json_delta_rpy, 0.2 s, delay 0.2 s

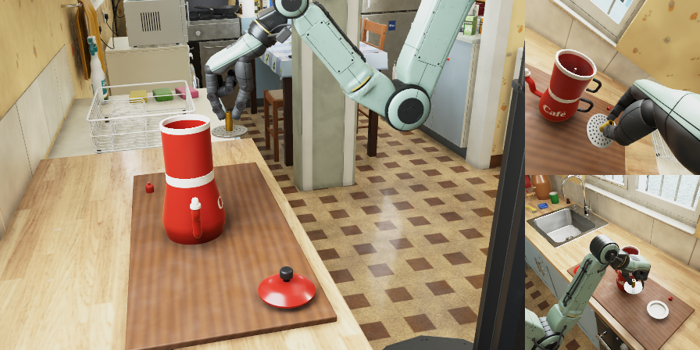R 569 150 219, 5 1 -100, 99 15 5, 3, tips 20 40 149, 22 70 150, 8 54 76, -14 51 68. Camera 299 1202 538, 17 -90 -40, -98 -17 -4

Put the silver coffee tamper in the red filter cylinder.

{"arm": {"position": {"x": 8.5, "y": 26.5, "z": 34.4}, "rotation": {"roll": 0.0, "pitch": -0.3, "yaw": 2.4}, "grip": 0.00}}
